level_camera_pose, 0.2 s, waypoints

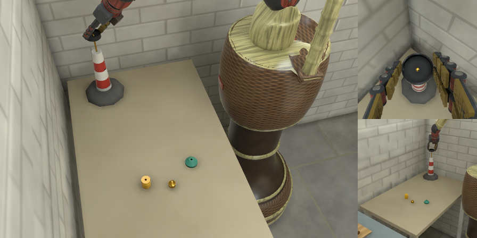R -296 772 1071, -53 78 34, 54 0 84, 54. Camera 1086, 0 76 65, 100 -1 0
R426693518447578534554500584054

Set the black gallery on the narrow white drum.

R426698518447578534554500584045
